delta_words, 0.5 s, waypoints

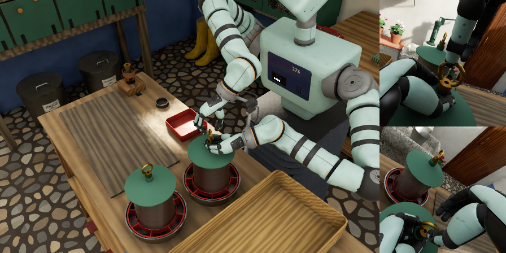R 25 670 728, 1 100 0, -98 1 -20, 25, tips 13 21 104, 18 58 105, 4 58 105. L 15 737 740, -77 38 52, 56 0 83, 0, tips 15 -32 102, 15 -44 102, 6 -39 52. Base. Camera 936, -4 67 74, 100 5 0

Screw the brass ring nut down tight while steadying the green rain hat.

R up 3 away 3 ccw 47 open 1t500499500i500500501m500501500 L left 1 down 2 tipaway 0t501472484i504521488m500501501 B500500500
